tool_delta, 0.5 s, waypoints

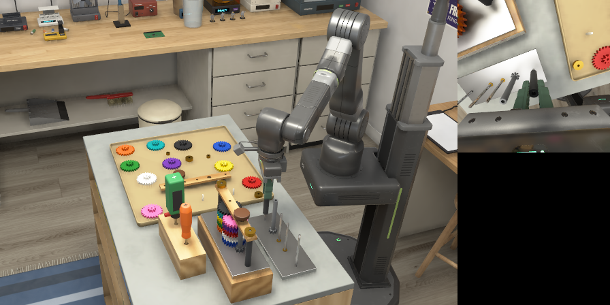R 140 969 1289, 0 100 0, -10 0 100, 14. Base. Camera 1084, 2 55 84, 100 -3 0

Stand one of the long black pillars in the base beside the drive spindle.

R500500526500500500486 B500500500
